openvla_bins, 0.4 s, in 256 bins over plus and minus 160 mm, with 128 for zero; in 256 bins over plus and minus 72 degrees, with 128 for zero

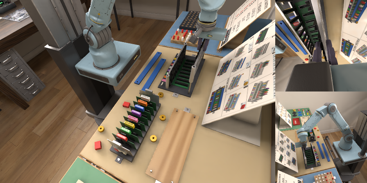R 269 -190 660, 11 64 76, 88 30 -38, 13. Base. Camera 567, -11 -64 -76

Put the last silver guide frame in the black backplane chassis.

129 135 135 128 128 128 0 128 128 128
